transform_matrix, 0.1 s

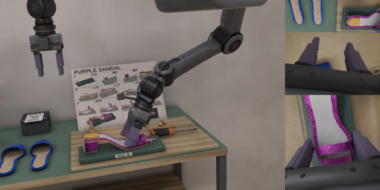R 378 -19 61, 29 42 -86, 82 -57 0, 86. L 509 175 335, 1 -1 -100, -71 -71 0, 56. Base. Camera -415 716 504, 67 -70 -25, -74 -67 -7
right matrix: 0.492 0.820 0.290 0.378 0.705 -0.572 0.420 -0.019 0.511 -0.002 -0.860 0.061; gripper: 0.086
left matrix: 0.706 -0.708 0.007 0.509 -0.708 -0.706 -0.005 0.175 0.009 -0.001 -1.000 0.335; gripper: 0.056
base: 0.000 0.000 0.000

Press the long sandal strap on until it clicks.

right matrix: 0.492 0.821 0.291 0.378 0.705 -0.571 0.420 -0.019 0.511 -0.001 -0.860 0.062
left matrix: 0.704 -0.710 0.006 0.509 -0.710 -0.704 -0.005 0.175 0.008 -0.001 -1.000 0.335
